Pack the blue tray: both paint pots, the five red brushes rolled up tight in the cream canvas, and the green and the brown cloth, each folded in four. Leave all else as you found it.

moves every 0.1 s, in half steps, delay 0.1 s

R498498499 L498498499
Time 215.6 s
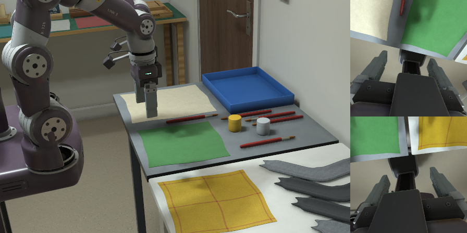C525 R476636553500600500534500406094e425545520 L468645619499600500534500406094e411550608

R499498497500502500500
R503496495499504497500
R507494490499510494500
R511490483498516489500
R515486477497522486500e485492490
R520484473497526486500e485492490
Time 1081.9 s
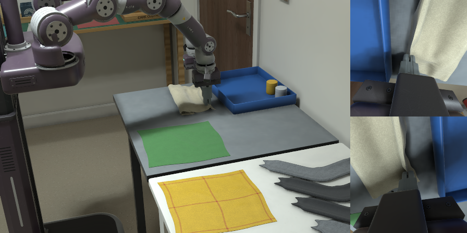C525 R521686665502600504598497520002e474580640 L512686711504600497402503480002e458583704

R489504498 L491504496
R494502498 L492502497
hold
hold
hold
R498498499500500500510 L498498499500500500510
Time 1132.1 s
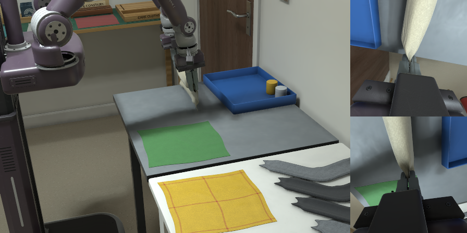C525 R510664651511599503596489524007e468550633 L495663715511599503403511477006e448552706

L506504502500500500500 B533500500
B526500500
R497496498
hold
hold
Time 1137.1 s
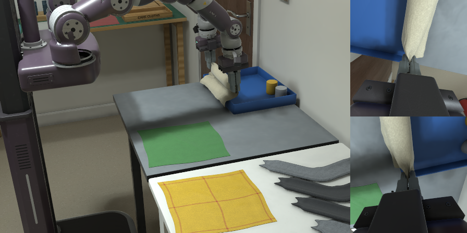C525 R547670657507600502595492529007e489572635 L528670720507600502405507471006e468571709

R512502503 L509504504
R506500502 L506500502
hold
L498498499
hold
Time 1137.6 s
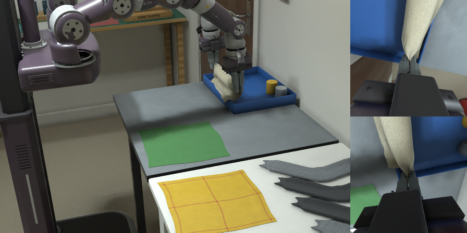C525 R549671658507600502595493529007e490575636 L530671721507600502405507471006e469574709

R498498499
hold
hold
hold
R496494499 L497494501
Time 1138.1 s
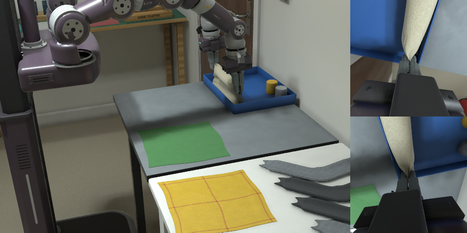C525 R549671658507600502595493529007e490575636 L530671721507600502405507471006e469574709

R496490499 L497490501
R496484499 L496484499
R496480499501500498500 L494478498
R495474497 L494474498501502498500
R495472497501500498500 L494472498
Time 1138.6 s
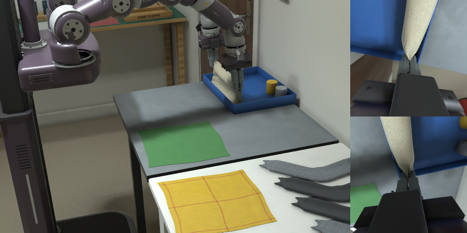C525 R548667658508600502595492529007e489571635 L529667721507600502404508471006e468571709

R492470497501500498500 L494470498499500497500
R491472499501500498500 L492470497499500497500
R489472498501500498500 L489472498501500498500
R488474497501500498500 L489472498501500498500
R486474496 L488474497
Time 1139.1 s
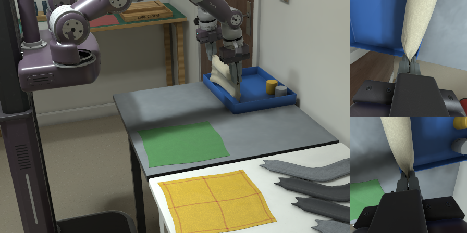C525 R547660657510599503595490529007e487564634 L528660721509600503405510472006e465563709

R486474496501500498500 L483476496501500498500
R483476494 L482476495
R480478494 L482478495
R478482493 L480482494498500499500
R478488493 L477486495
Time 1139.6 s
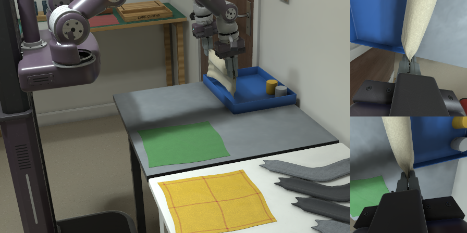C525 R543655656510599504595489529007e484556633 L524655719511599503405511472006e462556708

R476492494 L476492494500500500500
R474496493 L474496493
R474500493 L474500493
R474504493499500502500 L474504493499500502500
R476508494 L476510494
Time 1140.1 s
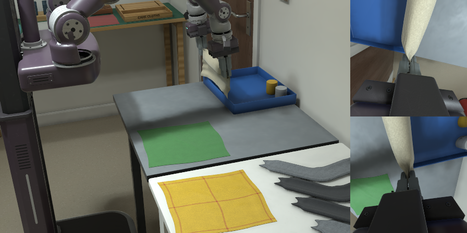C525 R537655654510599504595489529007e481552633 L517655718510599503405511472006e459552707

R482512495499500502500 L482512495501500503500
R486516496 L485516497499500504500
R489520495499500502500 L488518497
R491522496499500504500 L491522499499500502500
R494524498 L494524498499500502500
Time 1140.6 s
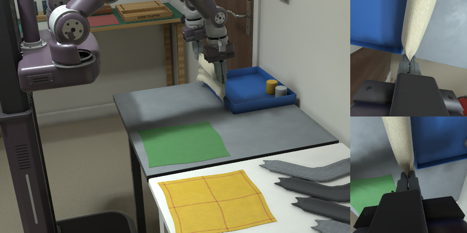C525 R533660653508600503595492529007e482553633 L514659717508600502404508472006e460553707

R498524499499500502500 L497526501
R500526500499500502500 L500524500501500503500
R502524501 L502524501
R504522501499500502500 L504522501499500502500
R508520503 L506522502499500502500
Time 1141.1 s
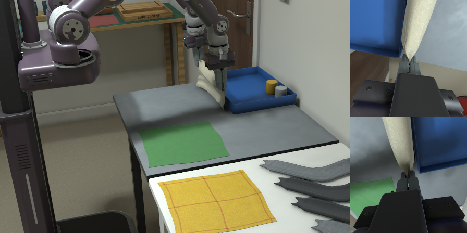C525 R534667653506600502596494529007e484559634 L515666717506600502404506472006e463559708

R509520504 L511520502
R511520502500500500500 L511520502
R509516501 L508516503500500500500
R506510502502500501500 L506510502
R503506502 L502506501500500500500
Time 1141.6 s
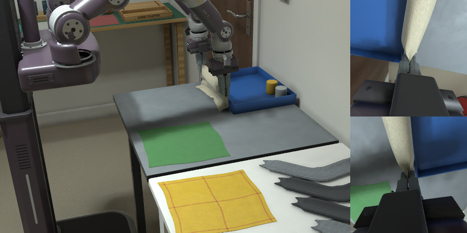C525 R537672654505600502596495529007e487565635 L518671718505600501404505472006e465565708

R500502500500500500500
L500498500
hold
L498498499
hold
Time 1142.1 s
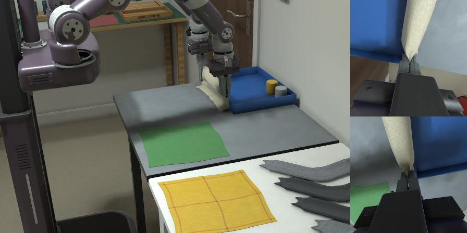C525 R537672654504600502596495529007e487566635 L518672718505600501404505472006e465566708

R500498500
R502498501 L502498501
R506496502 L503496502
R509496501 L508496503500498500500
R512496503 L511496502
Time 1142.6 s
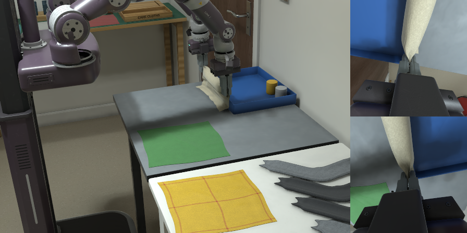C525 R539672655505600502596495529007e487567635 L519672718505600501404505471006e466567708

R512498503 L512498503
R514496504 L512498503
R514498504498498499500 L512496503
R514498504 L512498503
R514498504 L514498504
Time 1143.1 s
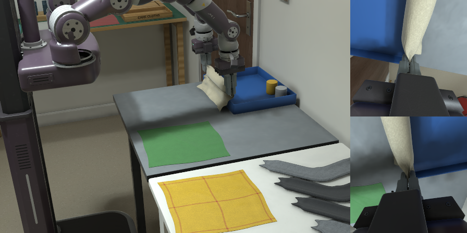C525 R543672656505600501595495530007e488571635 L523672719504600501404505471006e467570709

R514498504501500498500 L512500503
R512500503 L512502503
R511504502 L511504502
R508508503 L508506503
R506512502500500500500 L506510502
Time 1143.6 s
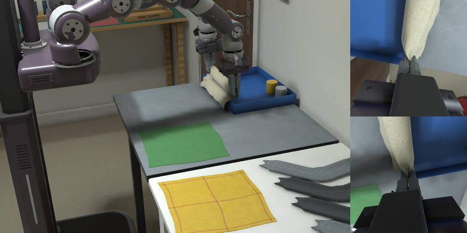C525 R546673657505600501595495530007e490575636 L526673720504600501404505471006e468574709

R502512501 L502514501500498500500
R498512499 L500512500
R498510499500500500500 L496510499
R497508498 L496506499
R496504499 L497504498
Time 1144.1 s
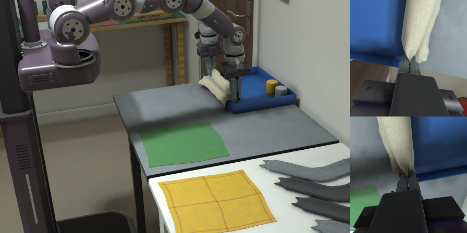C525 R547676657505600501595495530007e490579636 L527676720504600501405504470006e469577709

L498500499
R498498499
hold
hold
hold
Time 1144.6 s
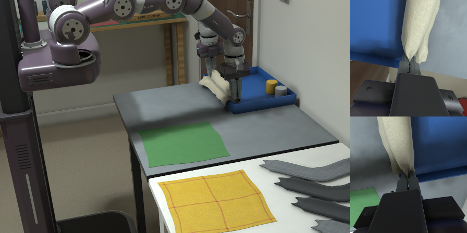C525 R547677657505600501595495530007e490579636 L527677720504600502405505470006e469577709

R497500501 L497500501
R496502499 L497502501
R496504499499500502500 L497506498
R494508498 L497508498499502502500
R494512498 L497510498
R496514499 L497512501
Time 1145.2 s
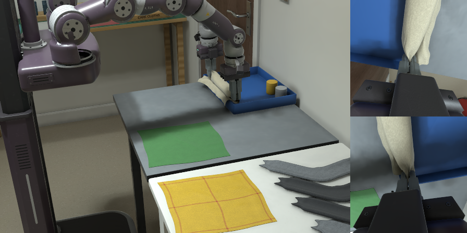C525 R546679657504600501595496530007e490581636 L527679720504600501404504471006e469580709

R496514499 L496514499
R497514498 L496514499
R497512498 L498512499
R498512499 L498510499
R498506499 L498508499
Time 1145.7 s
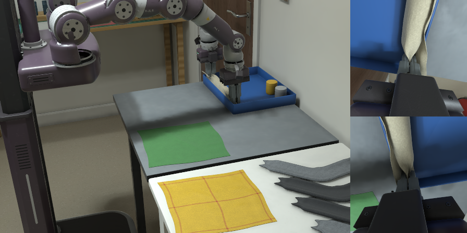C525 R546683657504600501595496530007e491584636 L527683720503600501404503471006e470583709

R498504499
hold
L497498501
hold
hold
